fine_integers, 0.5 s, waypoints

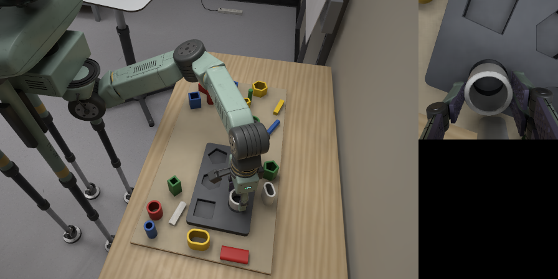R 739 -224 79, 0 0 -100, -36 93 0, 50. Base. Camera 724 -617 820, -10 61 -79, 98 17 0
73947,-22391,7938,-5754,30859,18,5021,0,0,0

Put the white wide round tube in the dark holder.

73791,-22385,6622,-5754,30867,19,4064,-2,4,0
